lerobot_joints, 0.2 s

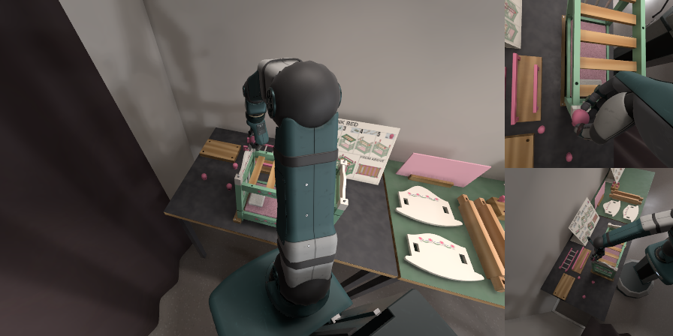R joints 16 21 102 57 158, 553 -138 339, 60 7 -80, -79 -9 -60, 20, tips 14 26 124, 21 63 125, 4 58 125. Torso joints 727. Base. Camera 8 140 895, 57 -29 -77, -45 -89 0
{"j1.pos": 15.6, "j2.pos": 21.0, "j3.pos": 101.9, "j4.pos": 56.9, "j5.pos": 157.8, "grip.pos": 21, "thumb_x.pos": 13.5, "thumb_y.pos": 26.1, "thumb_z.pos": 123.8, "index_x.pos": 20.9, "index_y.pos": 63.2, "index_z.pos": 124.6, "middle_x.pos": 4.1, "middle_y.pos": 58.5, "middle_z.pos": 124.7, "t1.pos": 727.5, "forward.pos": 0.0, "left.pos": 0.0, "turn_left.pos": 0.0}

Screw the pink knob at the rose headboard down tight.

{"j1.pos": 15.7, "j2.pos": 21.5, "j3.pos": 101.5, "j4.pos": 56.9, "j5.pos": 157.5, "grip.pos": 24, "thumb_x.pos": 13.1, "thumb_y.pos": 23.4, "thumb_z.pos": 123.9, "index_x.pos": 20.9, "index_y.pos": 65.7, "index_z.pos": 124.6, "middle_x.pos": 4.0, "middle_y.pos": 60.7, "middle_z.pos": 124.9, "t1.pos": 727.3, "forward.pos": 0.0, "left.pos": 0.0, "turn_left.pos": 0.0}
